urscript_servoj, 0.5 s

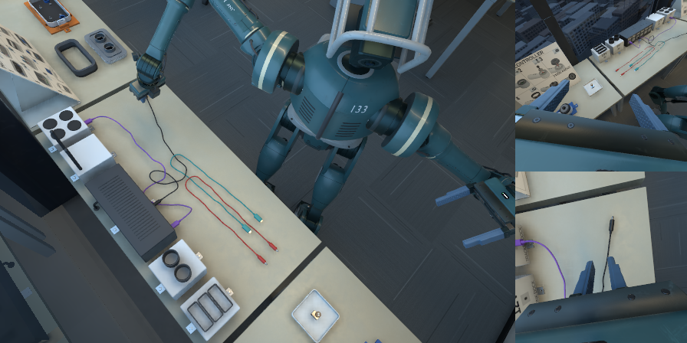R joints 33 120 -68 115 -99 58 115, 201 -610 100, -9 -32 -94, -96 27 0, 25. L joints -11 69 69 122 -59 95 -37, 306 359 403, 57 -60 -56, -82 -45 -36, 110. Torso joints 331. Base. Camera 760 -4 1038, -46 -11 -88, -45 88 12
servoj([0.5684, 2.0925, -1.1943, 2.0037, -1.7318, 1.0158, 2.0014]) # right
rq_move(198) # right
servoj([-0.1860, 1.1971, 1.1966, 2.1264, -1.0259, 1.6541, -0.6483]) # left
rq_move(0) # left
set_torso([0.331])
set_base([0.000, 0.000, 0.0000])

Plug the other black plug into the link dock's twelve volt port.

servoj([0.5511, 2.0628, -1.3239, 1.8236, -1.6470, 0.9621, 2.0927]) # right
servoj([-0.1860, 1.1963, 1.1971, 2.1261, -1.0260, 1.6551, -0.6486]) # left
set_base([0.000, 0.000, -0.0001])
